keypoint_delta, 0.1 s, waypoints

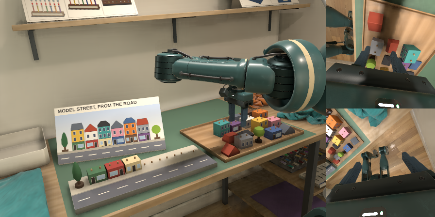R 722 192 1034, -12 99 -1, 99 12 4, 110. L 257 399 958, 0 100 0, -43 0 90, 55. Base. Camera 1290, -2 32 95, 100 7 0

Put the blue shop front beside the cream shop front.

R500500500500500501500499501 L576498526500499504501501504 B500500500
